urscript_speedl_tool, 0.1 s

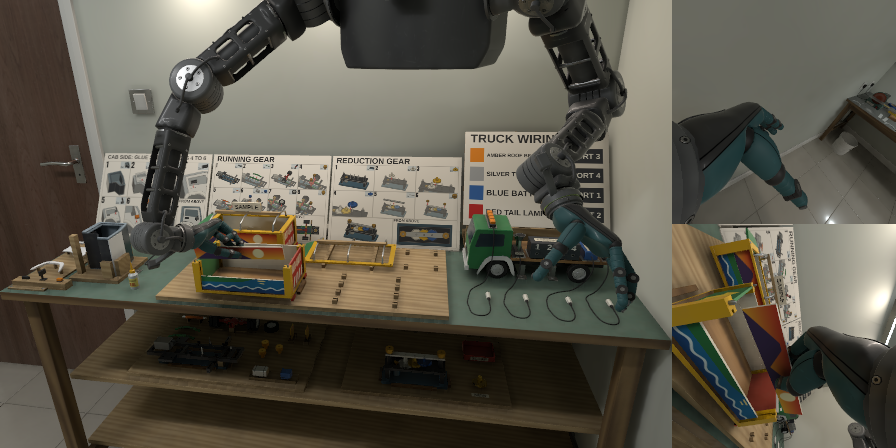R -261 495 1112, 77 63 14, 11 -35 93, 0, tips 15 40 124, 24 54 125, 6 55 125, -10 42 56. L 354 362 649, -45 67 -59, -85 -12 51, 96, tips 15 12 123, 21 -106 124, 4 -106 125, -13 -107 122. Base. Camera 642, -1 36 93, 100 3 0

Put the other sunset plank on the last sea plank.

speedl(in_tool([0.024, 0.001, 0.027, 0.15, -0.01, -0.03]), a=5) # right
rq_move(255) # right
set_thumb([0.000, 0.000, 0.000]) # right
set_index([0.000, 0.000, 0.000]) # right
set_middle([0.000, 0.000, 0.000]) # right
set_ring([0.000, 0.000, 0.000]) # right
speedl(in_tool([0.000, 0.000, 0.000, 0.00, 0.00, 0.00]), a=5) # left
rq_move(0) # left
set_thumb([0.000, 0.000, 0.000]) # left
set_index([0.000, 0.000, 0.000]) # left
set_middle([0.000, 0.000, 0.000]) # left
set_ring([0.000, 0.000, 0.000]) # left
set_base([0.000, 0.000, 0.00])
